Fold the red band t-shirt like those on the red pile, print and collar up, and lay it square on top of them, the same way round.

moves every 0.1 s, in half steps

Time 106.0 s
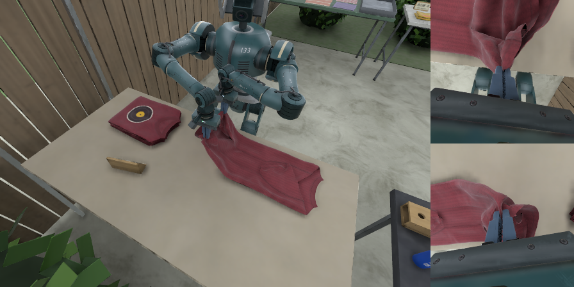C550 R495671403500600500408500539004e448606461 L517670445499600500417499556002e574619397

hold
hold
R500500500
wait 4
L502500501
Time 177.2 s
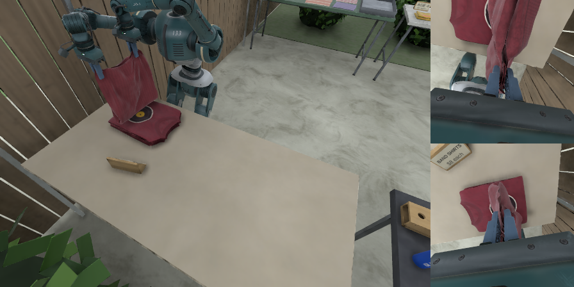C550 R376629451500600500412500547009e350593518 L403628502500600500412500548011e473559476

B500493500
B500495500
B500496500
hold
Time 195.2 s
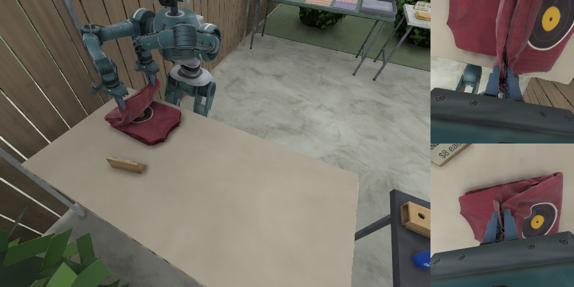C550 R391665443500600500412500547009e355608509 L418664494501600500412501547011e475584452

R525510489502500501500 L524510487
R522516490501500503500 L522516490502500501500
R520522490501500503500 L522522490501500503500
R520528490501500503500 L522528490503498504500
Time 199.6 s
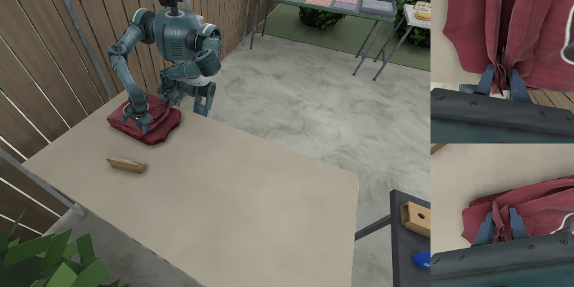C550 R409696434482598504414482547029e384625496 L436695485484598509413482546030e498604441

R513502495488500497500 L514502493495500491500e493488501
R517504492488500497500 L515502492494500493500e495488502
R521506492486500498500 L518504489495500491500e500492500
R524508491484498497500 L524506487497500492500e503494504
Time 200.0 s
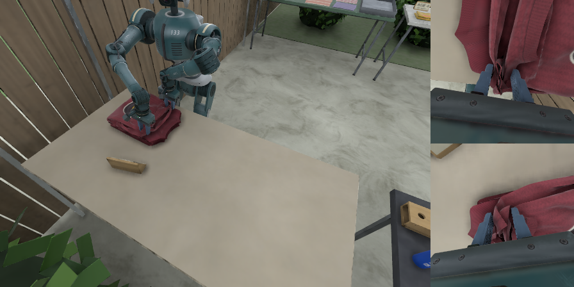C550 R413697433484599494413488548034e382624496 L440695483490599505412489547034e497602441

R527508489484498497500 L526508486497500492500e511498501
R528508487485498500500 L528506487495500491500e520510496
R530508488485498500500 L528506487496500494500e529522496
R530510488484498497500 L529508485498500495500e532520497
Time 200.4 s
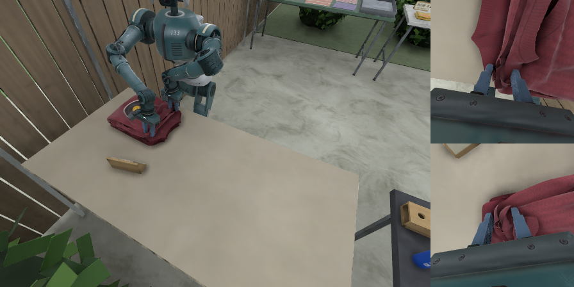C550 R419699430485597482412495548034e382624496 L446697480496600503412495547034e501603441

R530510488484498497500 L529510485496500494500e528518497
R530510488483498499500 L526510486496500494500e528524497
R530510488487498500500 L528510487498500495500e534522498
R528508487489498499500 L529508485e541520502
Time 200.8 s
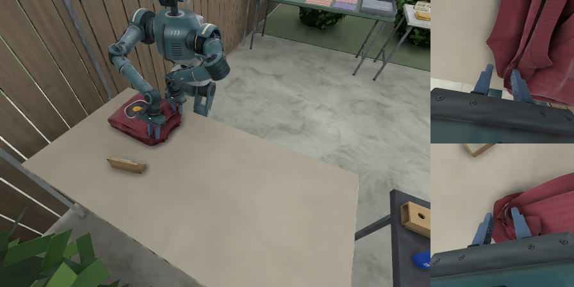C550 R425700427486595472412501547035e385625496 L451698477499600501412499547034e508608441

R528508487489498499500 L529508485e547522504
R528508487491500500500 L526508486e548522505
R528506487494500499500 L526506486e547524509
R529502485495498496500 L526504486e549518509
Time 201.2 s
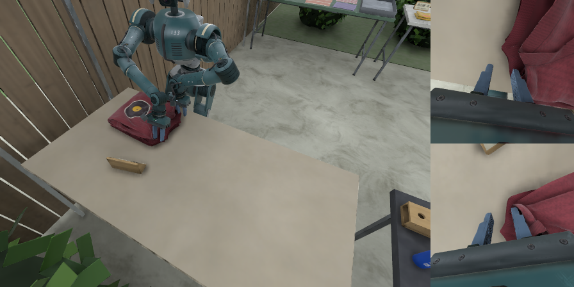C550 R432702424487593465411505546035e390627495 L458700473500600501412500547034e518613442

R529498485 L528502487e545512512
R526492486497498496500 L527494484
R520474490500498496500 L521476483
R511456494504500497500 L511456485
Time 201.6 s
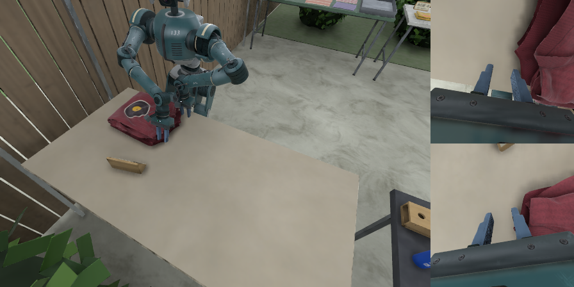C550 R437701421490592463411508544034e394627495 L463699470500600501412500547034e528613445

R498434504510500498500 L498434486
R482420514517500497500 L486420487
R460416523520502496500 L470412493500500500500e488452503
R445418532524502496500 L457410498e468448498
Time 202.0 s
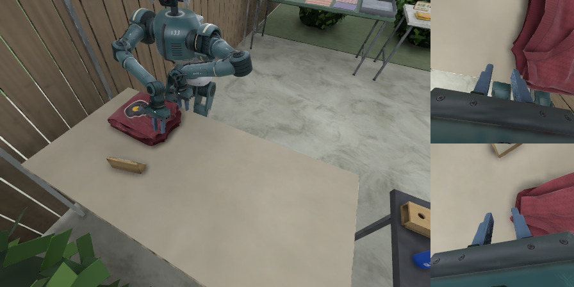C550 R435686423492596472411506545034e390618495 L462684467500600500412500547034e530605447

R437422537526502497500 L447410504e458444496
R438430537526500497500 L448418507
R462458524517500497500 L467450504
R487486509
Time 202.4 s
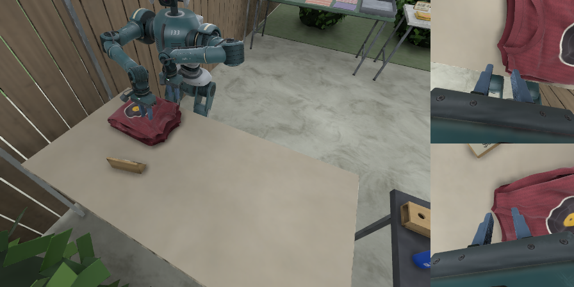C550 R422669431495599490412501547034e380611497 L451665468500600500412500547034e522595447

L500500500
R500502500502500501500
hold
hold
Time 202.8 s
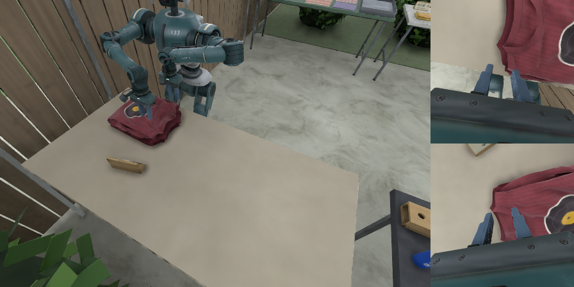C550 R422669431495599491412500547034e381611497 L451665469500600501412500547034e522595446

R489492510500500500503 L502496501500500500503
R476482522500500500505 L502490501500500500505
R468474531503500499500 L501484503
R465474537504500497504 L500482504500500500504
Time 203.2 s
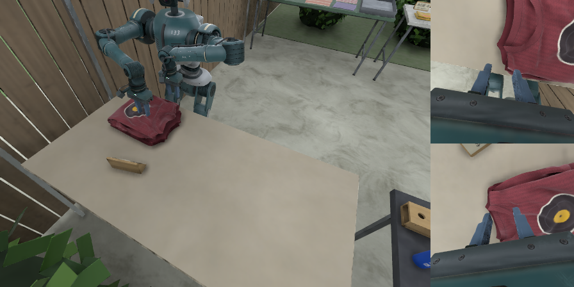C550 R417666435495600492412500547039e374609499 L451663469500600500412500547039e522595447

R464472540504500497500 L502480505
R461468546505500498505 L502478505500500500504
R459466554 L502476505
R460466558505500498505 L502476505500500500504
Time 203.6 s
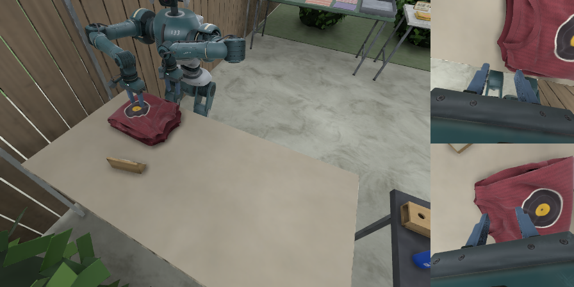C550 R409659446497600494412500547048e362605505 L452658470500600500412499547047e523593448

R460466563505502498500e442476544 L502474505
R458466566505500498505e446476545 L502474505498500499505
R458466571505500498500 L501472507
R459468574505500498504 L501472507500500500505
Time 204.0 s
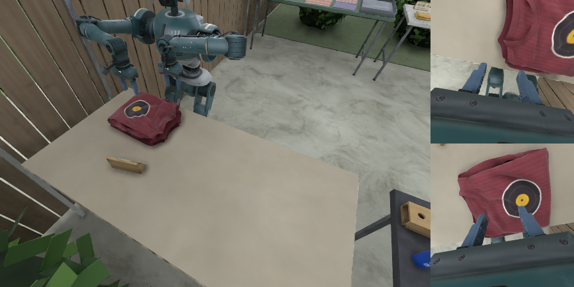C550 R400651460499600497412500547058e349600516 L452652471500600500412500547056e524590449

R461470574505500498500 L501472507
R463472575504500500505 L501472507500500500505
R466472577 L501472507
R469474580503500499504 L501472507500500500504
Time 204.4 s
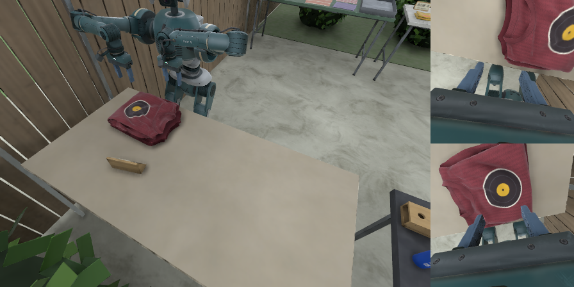C550 R392645477499600499412500547067e338598528 L453646473500600500412500547066e525588451

R474476580 L501474507e502482510
R479478578500500500504 L501476507500500500504
R482480577e473490562 L503476508
R485482575e478490561 L501478507500500500503
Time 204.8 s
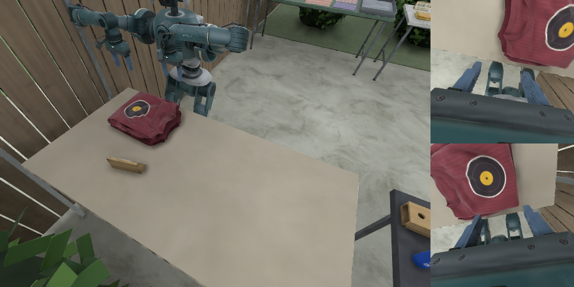C550 R388640494500600499412500547075e331597542 L453640475499600500412500547074e525585452

R498500499500500500500 L498502499
hold
hold
R500500500500500500503
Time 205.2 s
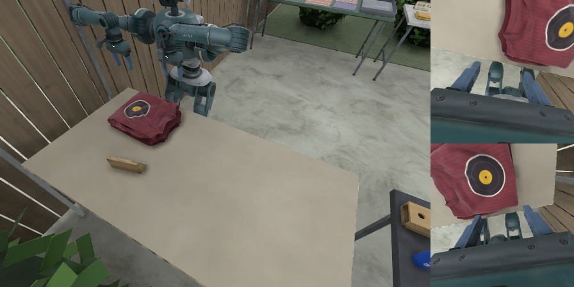C550 R388640494500600499412500547075e331597542 L453641474499600500412500547077e525585452

hold
hold
R501500498500500500497 L504502495499506502500
R502500496 L510506489501512503500
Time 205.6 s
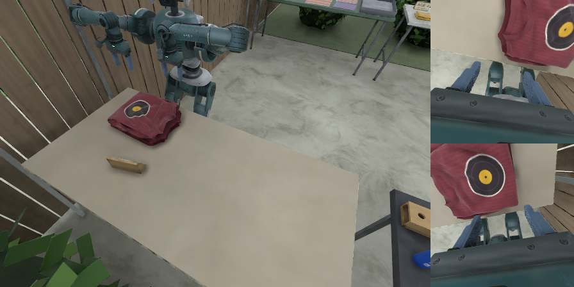C550 R388640494499600499412500547075e331597541 L453641474499600499413499549077e526585452

R504500495 L514510484501516503500
R505500494 L517512482500516504503
R505500494 L519512478501518507500
R507500494 L519514478502522505503
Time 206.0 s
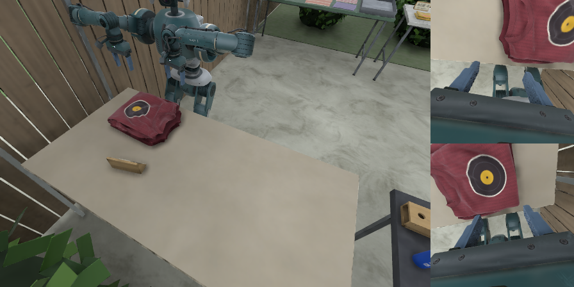C550 R389640492499600499412500547075e332597540 L457643470495600501420496559080e533591453

R508500493 L520516476500524504500
R508500493 L518518475499524506500
R508500493 L519518474501526507500
R506500492 L519520474501528507503
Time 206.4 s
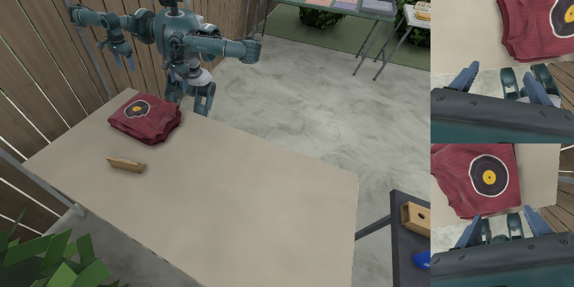C550 R391640491499600499412500547075e333596538 L461647465491600503433492573082e540598454

R507500490501500498500 L519522474500528509500
R509500491 L516524475500528509500
R509500491 L514524474501530507500
R509500491 L512526475501532507505
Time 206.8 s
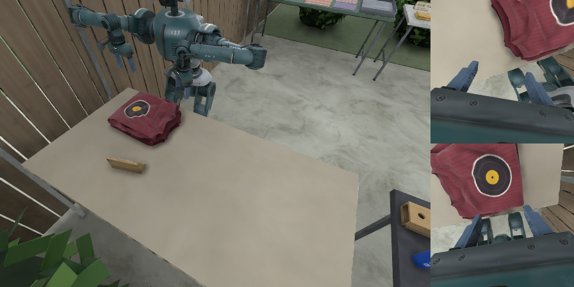C550 R392640489500600500412500547075e334596535 L464651459486599505448488585085e547605457

R509500491 L509528476500532509500
R510500489 L508528477500532509503
R508498488500502500500 L504528478499532511500
R507500490 L500528480496530514503
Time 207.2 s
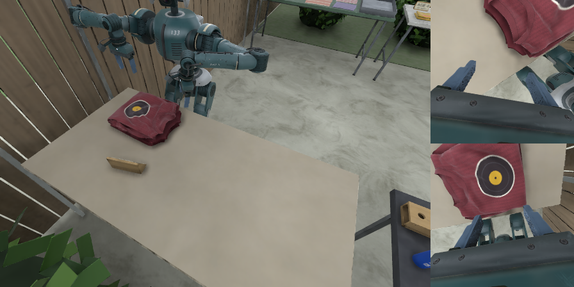C550 R394640486500600500412500547075e336596533 L466658453481598510475485596093e551610459

R507500490 L499530479495530515500
R509500491 L499530479495530515503
R508500488 L497530479495530515500
R508500488 L497530479495530515503
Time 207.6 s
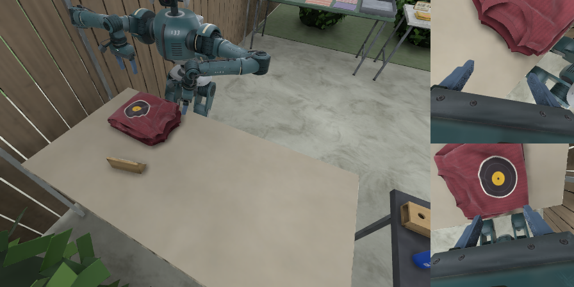C550 R396640484500600500412500547075e338596530 L466664450473596512496486599099e554614462

R507500490 L496532480494528513500e505502504
R507500490 L495532482494526513500
R505498489 L492528483496526514500
R504498491 L494530484497526512504
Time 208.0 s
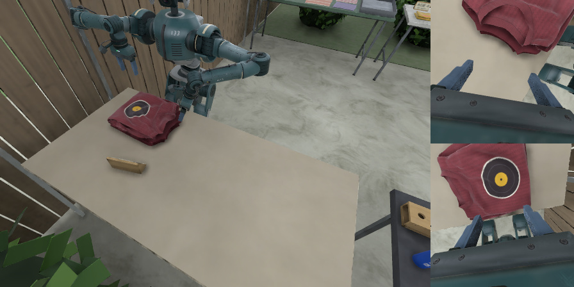C550 R397640482500600500412500548075e339596528 L465672445466593516521491597102e554615462

R506500492 L493528486497524512500
R506502492 L493526488497522512500
R504502491 L493524488495520511500
R503500493 L494522489496518509504
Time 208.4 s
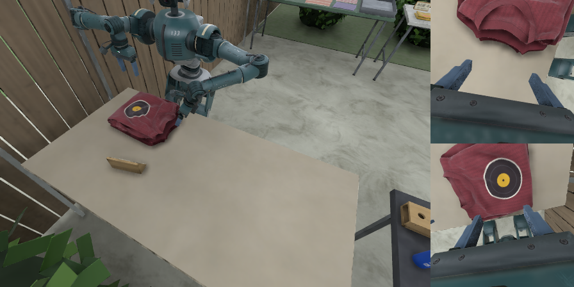C550 R398640480500600500412500548075e341596527 L463678442461590519538497592106e553617460

R503500495 L493520490498516508500
R503500495 L493518492499514506500
L495512496498508504500
R501500498
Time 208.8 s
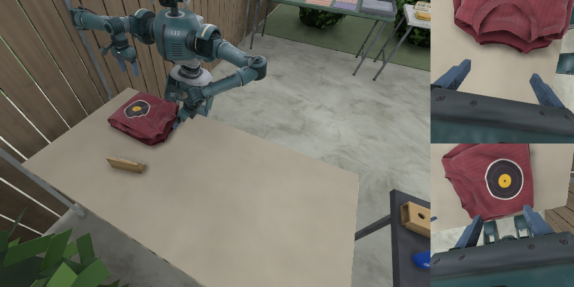C550 R399640479500600500412500548075e341596526 L462681440459588523547499588110e551618459

hold
hold
hold
B500503500
B500509500
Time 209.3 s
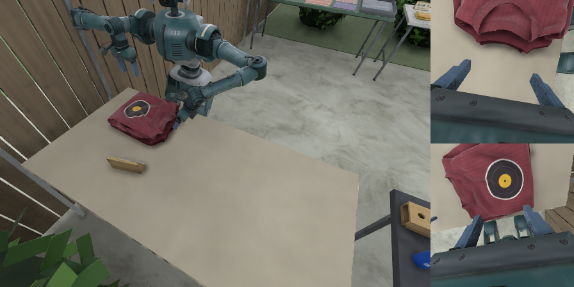C550 R399640479500600500412500548075e342596526 L462681440459588522547500588110e552618459

L501500498 B500517501
B500524501
B500529501
B500531501
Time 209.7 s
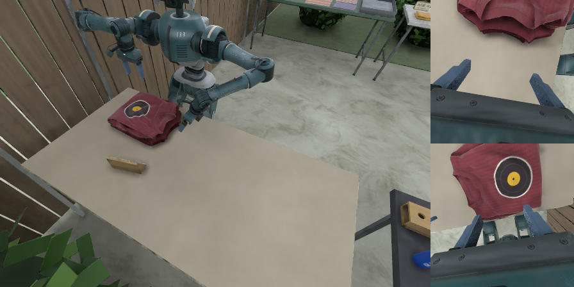C550 R406640475500600500412500547075e350596521 L469681436459588522547500588110e560618454

B500531502
B500530501
B500528501
B500523501
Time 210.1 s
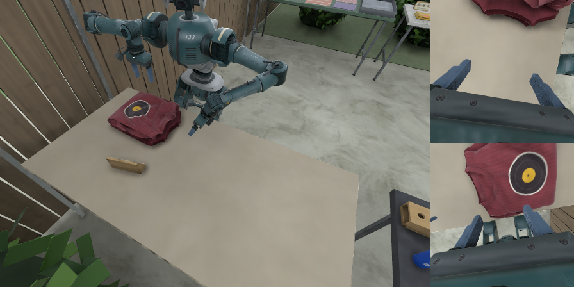C550 R420640467500600500412500547075e362596514 L483681429459588522546500589110e572618448

B500516501
B500509500
hold
hold
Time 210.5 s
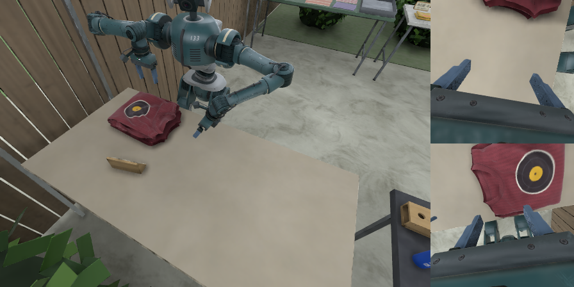C550 R425640465500600500412500547075e366596511 L488681426459588522546500589110e577618446

hold
hold
hold
R489506504499500497495 L485494508500500500497
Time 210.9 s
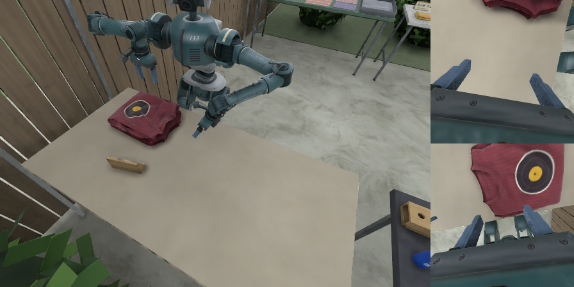C550 R424640465500600500412500547075e366596512 L487681427459588522546500589110e576618446

R477510507497500496490 L468490516498500499493
R469514510497500496500 L457486522499500497500
R468518512498500495491 L453486525499500497495
R466520511498500495500 L448486526
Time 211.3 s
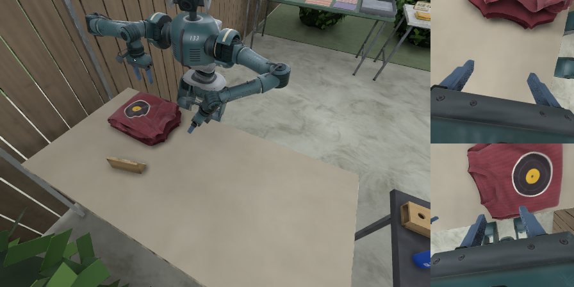C550 R418643467503600498412504547058e361599517 L479679431460589521546500589098e571617442

R463522514498500495492 L444486529499500497495
R460526515496500494500 L438486533e446480468
R458528514497500492491 L433486535499502497494
R457530515497500492500 L430488536497502496500
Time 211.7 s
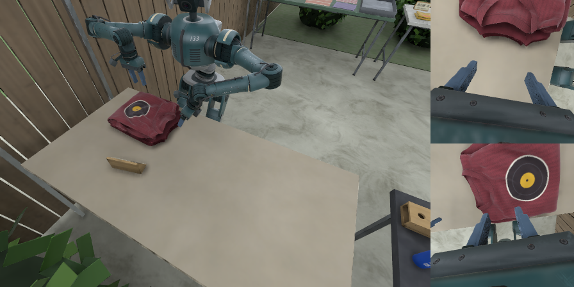C550 R410649470508600496412509547042e354606526 L465676438462590521547500588087e560613435

R457532515494500493490e475518554 L429490538497500496494
R457534515495500491500e476522555 L427494539
R457536517497500492489 L424496540498500499495
R457540517497502492500 L421500541497500496500
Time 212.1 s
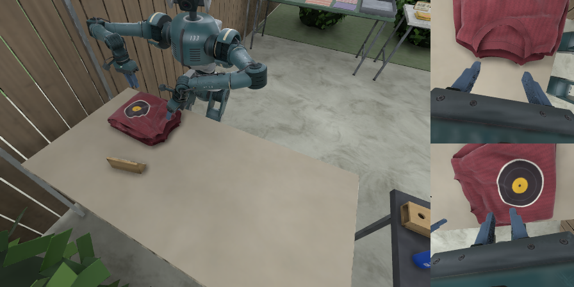C550 R401655473514599493413516546028e349611538 L451674446464591519547500588077e543610429

R459540516495502491492 L419500542497500496496
R458540518494500493500 L419502542499500497500
R458542518496500494495 L419506542499500497496e401494500
R458542518496500494500 L421508541497500496500e402490507
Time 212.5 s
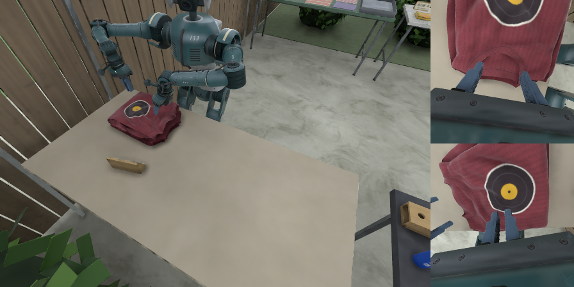C550 R391666478520597489414523546010e346617551 L431675456467592518547499588068e521608427

R458544518497500492500 L424510540496500498496e406494513
R463544518496500494500 L429510538496500498500
R469544514496500494490 L436512534499500497496
R480542510496500494500 L444514529499500497500
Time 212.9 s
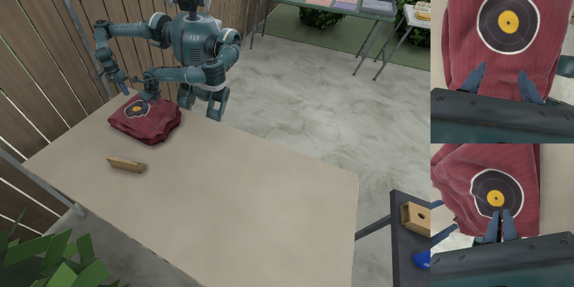C550 R383675482525596487415528545002e346621560 L416677465469594517547500588060e501608431

R486544507498500495500 L451516526
R491544505 L459524523
R495542502 L466534517500500500496e458512518
R498540499 L474540514e466516515
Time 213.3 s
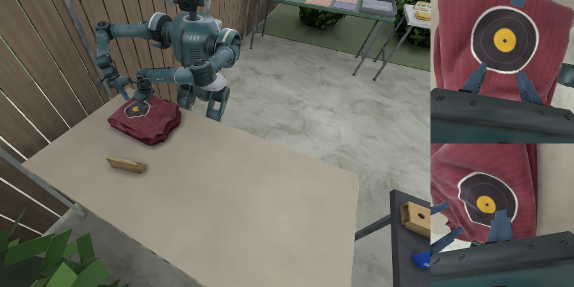C550 R380685483527595486416531545000e346624563 L406683470470594517547499588056e490611435

R500536500 L479538512
R500522500498500499500 L488526507
hold
hold
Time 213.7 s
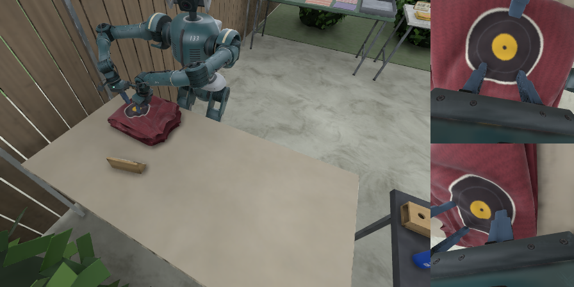C550 R380690483528595486416531544000e346626563 L403688472470594517547499588056e486615437

hold
R500502500
R500506500
R500510500
